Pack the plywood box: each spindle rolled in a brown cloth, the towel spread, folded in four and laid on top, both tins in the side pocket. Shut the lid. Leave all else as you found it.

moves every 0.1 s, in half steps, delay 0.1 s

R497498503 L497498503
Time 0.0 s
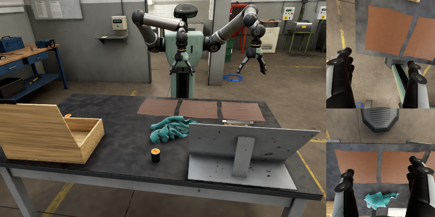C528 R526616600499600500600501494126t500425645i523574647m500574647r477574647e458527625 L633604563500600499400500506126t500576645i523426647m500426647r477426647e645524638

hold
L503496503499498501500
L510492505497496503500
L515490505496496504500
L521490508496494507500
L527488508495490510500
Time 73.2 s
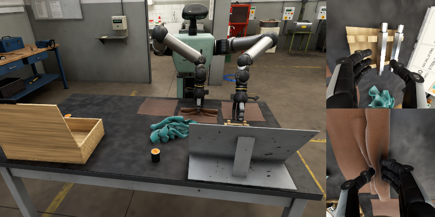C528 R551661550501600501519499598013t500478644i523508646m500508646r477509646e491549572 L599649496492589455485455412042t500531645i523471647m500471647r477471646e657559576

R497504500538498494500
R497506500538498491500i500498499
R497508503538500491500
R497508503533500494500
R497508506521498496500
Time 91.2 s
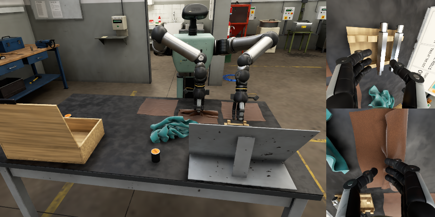C528 R549655534500600498517502599019t500483644i523519646m500519646r477517646e492548572 L599649496492589455485454412042t500531645i523471647m500471647r477471646e657559576

R495504486509500497500r500501500
R496508487507500499500
R496516493507500499500
R496522496506500500500
R497522497504500499500
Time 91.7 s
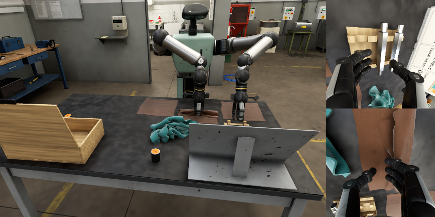C528 R548658531501600506517494598020t500481645i523518647m500518647r477518647e495553571 L599649496492589455485455412042t500531645i523471647m500471647r477471646e657559576

R499520499504500499500
R497516500
R499512501501500499500
R499508501
R497506503
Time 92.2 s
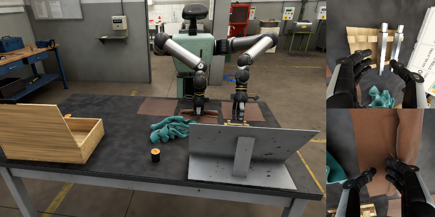C528 R548663530502600509517491598020t500481645i523518647m500518647r477518647e495556570 L599649496492589455485455412042t500531645i523471647m500471647r477471646e657559576

R497502503500500500500
hold
hold
hold
R499500501
R499502501
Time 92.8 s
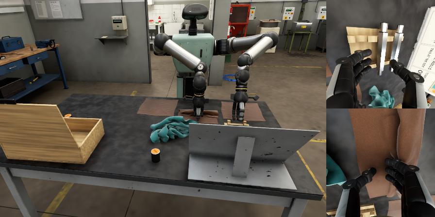C528 R548664530502600509517490598020t500481645i523518647m500518647r477518647e496557569 L599649496492589455485455412042t500531645i523471647m500471647r477471646e657559577

R498502504
R498502504
R498504504
hold
hold
R497502503
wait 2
R498502507t500495501i500502500m500503500r500503500
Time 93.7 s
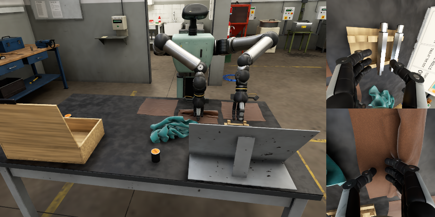C528 R548665530502600509517491598019t500481645i523518647m500518647r477518647e495557569 L599649496492589455485455412042t500531645i523471647m500471647r477471646e657559576

R500504508t500491501i500506500m500506500r500506500
R500504511499500501500t500486500i500509500m500509500r500509500
R500504511t500482500i500511500m500511500r500511500
R500504508t500478500i500512500m500512500r500512500
R498504507t500476499i500512500m500513500r500512500
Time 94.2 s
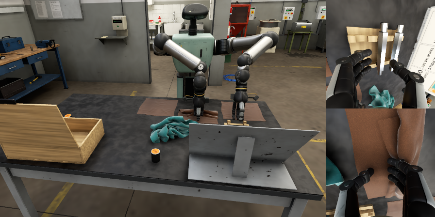C528 R548665532501600508517492598039t500471644i523527647m500527647r477528647e495557570 L599649496492589455485454412042t500531645i523471647m500471647r477471646e657559576

R497504508500500500500t500474498i500515499m500516499r500512500
R497504508t500472497i500518499m500519499r500514500
R498504507499500501500t500474497i500518498m500519498r500516499
R498502507t500479498i500512499m500516499r500514499
R500502508499500499500i500502500r500505499
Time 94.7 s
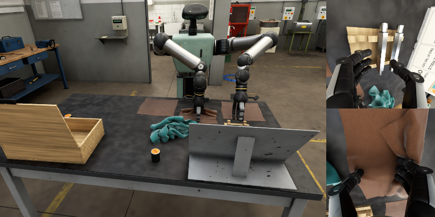C528 R548665533501600507516493598086t500445642i523549646m500548646r477546647e495556570 L599649496492589455485455412042t500531645i523471647m500471647r477471646e657559576

R500500508499500499500t500491500i500497501r500499500
R498500510t500512503i500495501m500497501r500495501
R498500510499500501500t500526503i500492501m500490501r500492501
R500500511t500536500i500489500m500484500r500488500
R500502511500500500500t500537497i500486500m500483500r500486499
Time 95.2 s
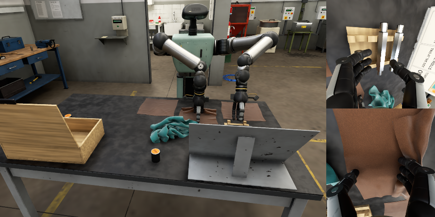C528 R549665535500600505516495599084t500447644i523546647m500548646r477545647e494555570 L599649496492589455485454412042t500531645i523471647m500471647r477471646e657559576

R498504510500500500500r500490499
R498502510t500511499
R501500510t500508499i500490498m500489499r500490499
R500498508499500499500t500502501i500492499m500491499r500492500
Rt500500501i500495500m500494500r500494500
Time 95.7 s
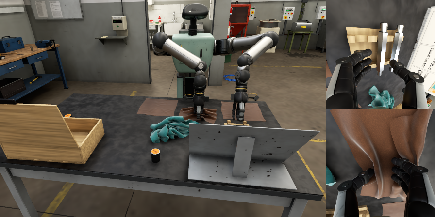C528 R549665537500600505516495599036t500477642i523530646m500531646r477530646e493555570 L599649496492589455485455412042t500531645i523471647m500471647r477471646e657559576

R498498504t500498502i500497501m500497501r500497501
hold
hold
R497500500t500498501
R497500494t500497501
R496502490t500495501i500501500m500501500r500501500
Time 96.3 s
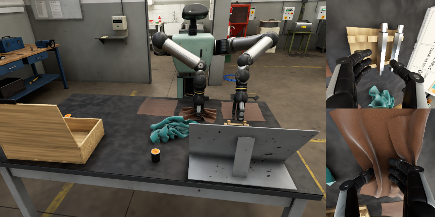C528 R549665537501600504516496599032t500477643i523526646m500526647r477526646e493555570 L600649496492589455485454412042t500531645i523471647m500471647r477471646e657559577

R495502489t500494501i500502500m500502500r500502500
R496502487
R495502486t500493502r500502500
R495502486
R495502486t500493502
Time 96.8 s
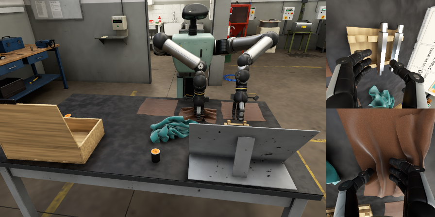C528 R548665533501600504516496599037t500473644i523528646m500528647r477528646e494556570 L599649496492589455485454412042t500531645i523471647m500471647r477471646e657559576

R495502489
R495502489t500494502
R493502487
R495502486t500495501
R496502487
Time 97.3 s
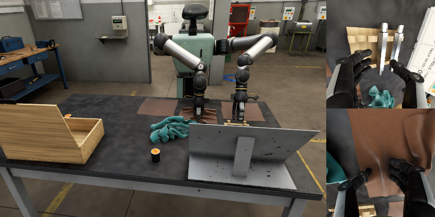C528 R548665529501600504516496599041t500469645i523528646m500528647r477528646e495557569 L599649496492589455485454412042t500531645i523471647m500471647r477471646e657559576

R496502493
Rt500498501
hold
hold
R497494503t500495500i500504500m500504500r500504500
R497482506500500500500t500493500i500505500m500505500r500505500
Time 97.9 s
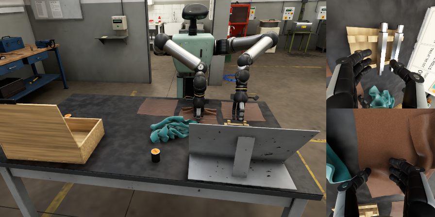C528 R547664527501600504516496599043t500468646i523528646m500528647r477528646e495557569 L599649496492589455485454412042t500531645i523471647m500471647r477471646e657559576

R500472511499500501500t500496499
R501468521496500501500t500500499
R503470535493500501500
R503474544490500501500
R506478550490500501500
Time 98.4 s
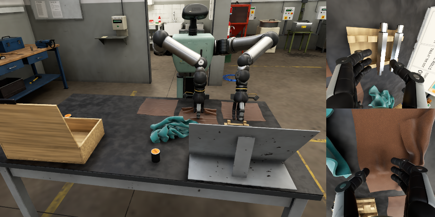C528 R548658532500600499516501599051t500464645i523532646m500532647r477533646e492550572 L600649496492589455485454412042t500531645i523471647m500471647r477471646e657559577

R506480547491500503500
R506482547491500503500
R506480547490500501500
R504480545490500501500e500476511
R504484540493500501500
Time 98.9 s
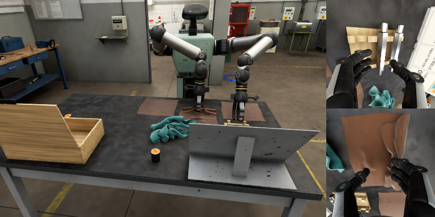C528 R550653544498599490516510598051t500465645i523533646m500533647r477533646e490544575 L600649496492589455485455412042t500531645i523471647m500471647r477471646e657559576

R503488530496500501500
R501492521497500500500
R500494511
hold
hold
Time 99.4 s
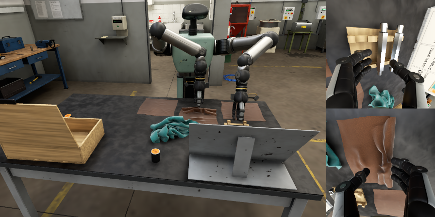C528 R551650550498599486516514598051t500465645i523533646m500533647r477533646e490542576 L599649496492589455485455412042t500531645i523471647m500471647r477471646e657559576

hold
R497506506t500503500i500497500m500497500r500497500
R500512508499502501500t500504500i500498500m500498500r500498500
R500518511t500512498i500494499m500494499r500494499
R501522513497502500500t500502500i500499500m500499500r500499500
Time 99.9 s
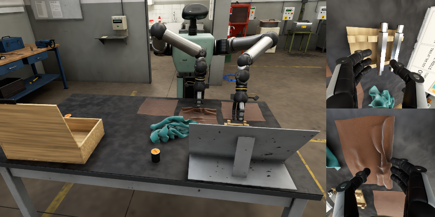C528 R551652551497599486517514598047t500467645i523531646m500531647r477531646e490543575 L599649496492589455485455412042t500531645i523471647m500471647r477471646e657559576

R501526513t500507499i500496500m500496500r500496500
R501526513t500497501i500501501m500501501r500501501
R501526510499502499500m500501500
R500526508
R497526506r500501500
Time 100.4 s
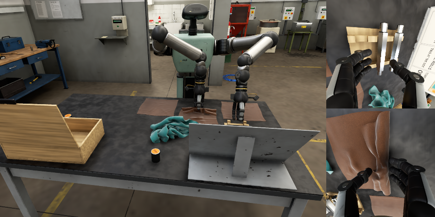C528 R552660553497599485518515597042t500470645i523529647m500529647r477529647e492548573 L599649496492589455485455412042t500531645i523471647m500471647r477471646e657559576

R497522503
R500518503
R500510503
R499504501i500501500
hold
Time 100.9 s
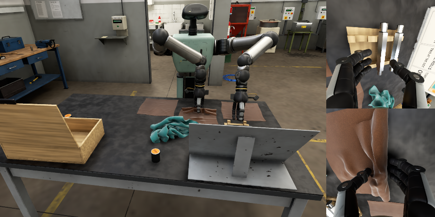C528 R552664554497599485518515597043t500469645i523529646m500529646r477529647e493551572 L599649496492589455485454412042t500531645i523471647m500471647r477471646e657559576

hold
Rt500502500i500499500m500499500r500498500
Rt500505500i500496500m500496500r500495500
hold
Rt500505500i500496500m500496500r500495500
R497502500499500501500t500505500i500496500m500496500r500495500
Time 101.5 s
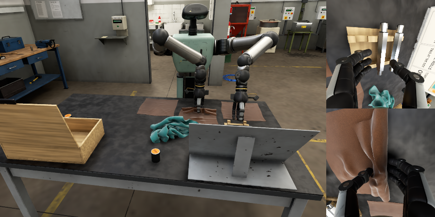C528 R552664554497599485518515597036t500473645i523525646m500526646r477525646e493551571 L599649496492589455485455412042t500531645i523471647m500471647r477471646e657559576

Rt500505500i500496501m500496501r500495500
Rt500505500i500496501m500496501r500495500
Rt500505500i500496500m500496500r500495500
Rt500506500i500495500m500495500r500495500
R497502503i500495500m500495500r500494500
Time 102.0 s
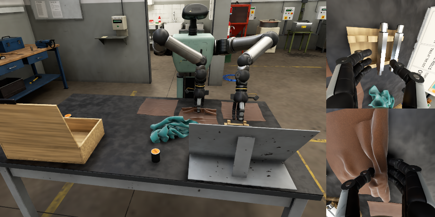C528 R552664553497599485518515597027t500477646i523521647m500521647r477521647e494551572 L599649496492589455485454412042t500531645i523471647m500471647r477471646e657559576

Rt500502499i500495500m500495500
Ri500494500m500494500r500493500
Ri500494499m500494499r500493499
Ri500494499m500493499r500493499
Rt500503499i500493499m500493499r500492499
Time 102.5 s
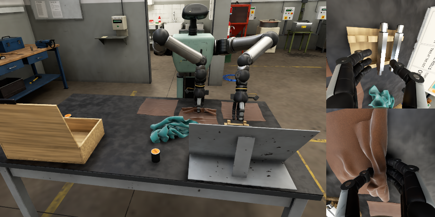C528 R552664554497599485518515597026t500474646i523518647m500517647r477517648e494551571 L600649496492589455485454412042t500531645i523471647m500471647r477471646e657559576

hold
Rt500503499i500494500m500493499r500493499
Rt500503499i500494499m500493499r500492499
Ri500493499m500493499r500497499
Rt500503499i500493499m500493499
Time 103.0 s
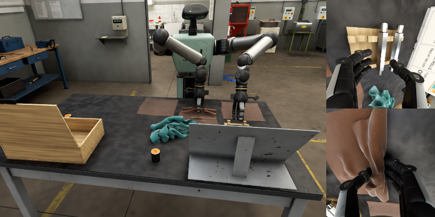C528 R552664554497599485518515597025t500471646i523514647m500513648r477513648e494551571 L599649496492589455485454412042t500531645i523471647m500471647r477471646e657559576

Ri500493499m500493499
Rt500503499i500493499m500498499
Ri500493499m500498499
Ri500493499
Rt500507498i500496498m500496498r500496498
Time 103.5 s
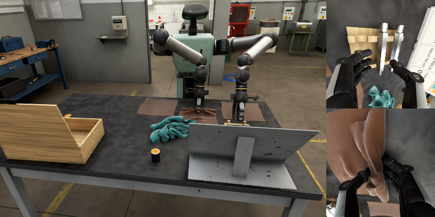C528 R552664554497599485518515597025t500469646i523510648m500512647r477513647e494551571 L599649496492589455485455412042t500531645i523471647m500471647r477471646e657559576

Rt500516495i500493496m500492497r500492497
Rt500523492i500489494m500488495r500488495
Rt500526491i500487494m500487495r500487495
hold
hold
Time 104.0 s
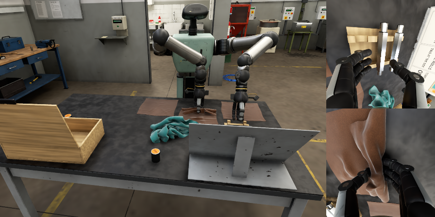C528 R552665554497599485518516597024t500470646i523510647m500511647r477512647e494551571 L599649496492589455485455412042t500531645i523471647m500471647r477471646e657559576

hold
R497494500513500496500e492500500
R497492500526500495500
R497492500530500494500
R499490501530500494500
R499490501530500494500
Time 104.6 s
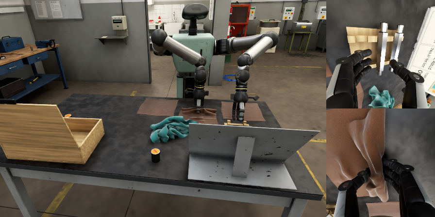C528 R552664554500600502519498598023t500470646i523510647m500511647r477512647e490553571 L599649496492589455485455412042t500531645i523471647m500471647r477471646e657559576

R500490500531500493500
R497492500531500495500
R497494500531500495500
R497494500530500494500
R499494501529500492500
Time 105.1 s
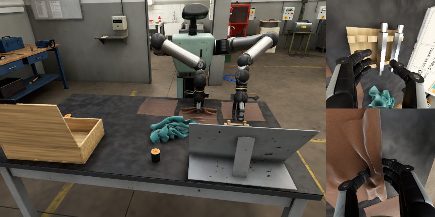C528 R552662554505595531518468593023t500470645i523510647m500511647r477512647e491558569 L600649496492589455485455412042t500531645i523471647m500471647r477471646e657559576

R497496503519500496500
hold
hold
R498496504509500497500
R499494501519498496500
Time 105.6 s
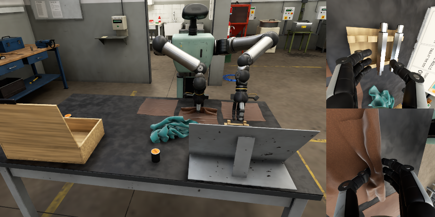C528 R552662554508591542517457589023t500470645i523510647m500511647r477512647e493560568 L600649496492589455485454412042t500531645i523471647m500471647r477471646e657559576

R497494500524498497500
R499494501523500495500
hold
R497496503504500499500
hold
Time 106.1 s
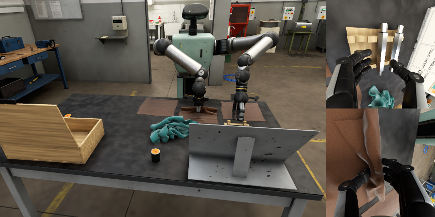C528 R552661554510582556515443581023t500470645i523510647m500511647r477512647e498563568 L600649496492589455485455412042t500531645i523471647m500471647r477471646e657559576

hold
R497498500t500524492i500488495r500488495
R499498499t500518494i500495497m500495497r500495497
R497498497t500506498i500510499m500509499r500509499
R496496498t500498500i500518500m500517500r500518500
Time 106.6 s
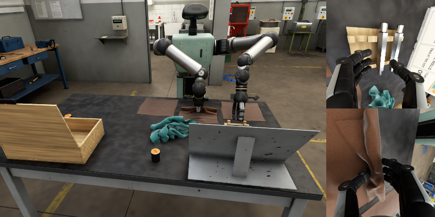C528 R552661553510582556515443581024t500471645i523511647m500512647r477513647e499564568 L599649496492589455485455412042t500531645i523471647m500471647r477471646e657559576

R497492500t500496500i500520500m500519500r500519500
R497492500497500500500t500493501i500515500m500514500r500513500
R497492503486500502500i500507500
R497492506473500503500t500498500
R498490507466500505500
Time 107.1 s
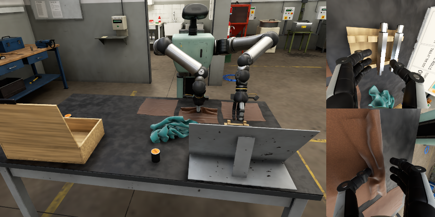C528 R552660553509586550516449584045t500468645i523531647m500531647r477531646e495560568 L600649496492589455485455412042t500531645i523471647m500471647r477471646e657559576

R498490507464500506500
R501494507467500506500
R503500506467500506500
R500504506466500507500
R498506507464500506500e500478508
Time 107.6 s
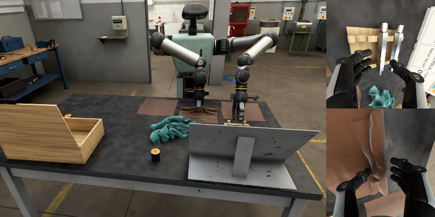C528 R552659553503598521517479596046t500468645i523531647m500531647r477531646e489554570 L600649496492589455485455412042t500531645i523471647m500471647r477471646e657559576

R498510507466500505500
R498514507466502505500
R501518507466502507500
R501518507467500506500
R500510506480498502500
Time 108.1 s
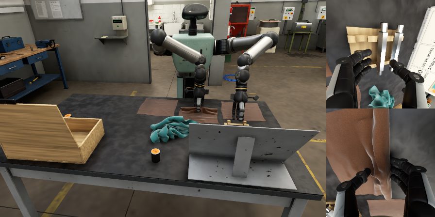C528 R552663553498600492518508598046t500468645i523531647m500531647r477531646e491551571 L599649496492589455485455412042t500531645i523471647m500471647r477471646e657559577

R497502503493500501500
hold
hold
R497492503497500500500t500502500i500499500m500499500r500499500
R498480504492500500500t500505500i500495500m500495500r500495500
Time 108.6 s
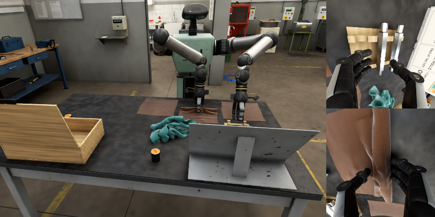C528 R552664553496598483518518597046t500468645i523531646m500531646r477531646e494550572 L599649496492589455485455412042t500531645i523471647m500471647r477471646e657559576

R500466506487500501500t500509500i500491500m500491500r500492500
R498460507483500502500t500511500i500489500m500489500r500489500e514466515
R498470504481500504500t500511500i500489500m500489500r500489500e522470515
R499484501481500504500t500505499i500498500m500498500r500498500
R497494497481500504500t500501500i500499500m500499500r500500501
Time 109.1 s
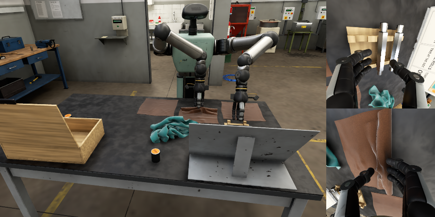C528 R552656554495595469517531593023t500479645i523519647m500519647r477520646e498543575 L599649496492589455485454412042t500531645i523471647m500471647r477471646e657559576

R497496497480500502500t500502500i500498500m500498500r500498500
R496496498479500504500t500502500i500498500m500498500r500498500
R497496500479500504500t500511496i500494498m500494498r500494498
R499496499481502504500t500502500i500498500m500498500r500497500
R497498497481502504500t500505498i500497499m500497499r500497499
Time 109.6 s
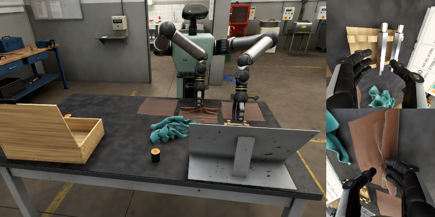C528 R552655552492587452516549586015t500484643i523516646m500516646r477517646e506542577 L599649496492589455485455412042t500531645i523471647m500471647r477471646e657559576

R496500496479500504500t500509497i500495499m500495499r500494499
R496502496479500504500t500498501i500501500m500501500r500501500
R497506497484500504500t500503500i500498500m500498500r500498500
R497508500487500504500t500494503i500503501m500503501r500502501
R496506498490500501500t500495502
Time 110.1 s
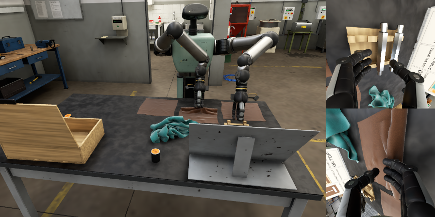C528 R551655550489579439514562577010t500487643i523514646m500514645r477515646e515543578 L600649496492589455485455412042t500531645i523471647m500471647r477471646e657559576

R497504500493500501500m500502501
hold
R499500501
R499498501499500499500
hold
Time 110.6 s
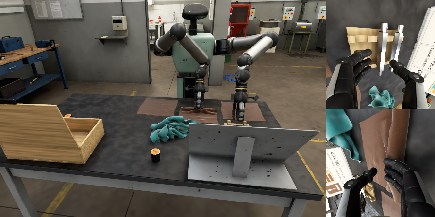C528 R551656550488575435513566574016t500483645i523516646m500516646r477515646e519545579 L599649496492589455485455412042t500531645i523471647m500471647r477471646e657559576

hold
R499500501
hold
R497502503
hold
Ri500501501
R499502501r500501500
hold
Ri500502501
Ri500503501m500502501r500502501
R499502501
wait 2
R497502500i500504501m500503501
R497504497r500502501
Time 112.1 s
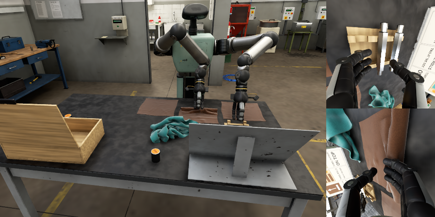C528 R551657550488575435514566574015t500482645i523515646m500515646r477515646e519545579 L599649496492589455485454412042t500531645i523471647m500471647r477471646e657559576

R497504491
R496504487i500504501
R495506483i500504501r500502501
R494506481i500504501m500503500
R494506481r500502500
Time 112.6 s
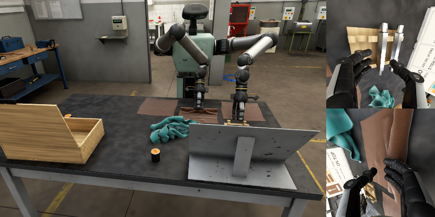C528 R551657547488575435514566574016t500482645i523515646m500515647r477516647e517545578 L599649496492589455485454412042t500531645i523471647m500471647r477471646e657559576

R494506481i500505501
R495506480m500503501
R494506479
R492506480m500503501
R494506481
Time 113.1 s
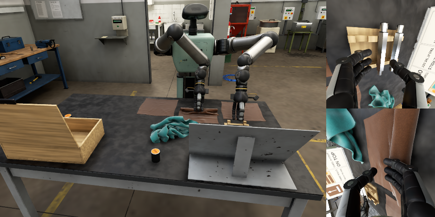C528 R550657542488576436514566574016t500482645i523515646m500516647r477517647e514546577 L599649496492589455485454412042t500531645i523471647m500471647r477471646e657559576

R493506484
R493504484r500499500
R493504484
R495504486m500501501
R496502484
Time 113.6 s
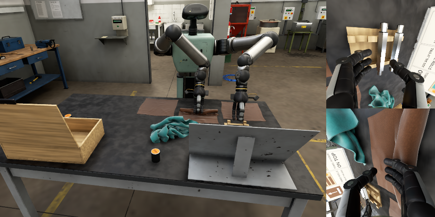C528 R548658536488575435514566574018t500482645i523517647m500518647r477517647e512547576 L599649496492589455485455412042t500531645i523471647m500471647r477471646e657559576

R495502483m500499500
R495502483i500500501m500498499
R496502484i500497500
R496502484i500496499m500498499
R495502486
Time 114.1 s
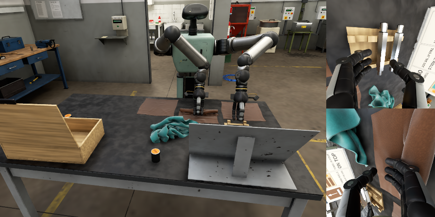C528 R548659532488575435514566574017t500482645i523518648m500517647r477516647e510548575 L599649496492589455485455412042t500531645i523471647m500471647r477471646e657559576

R495504489
R496506493
R499504496
hold
hold
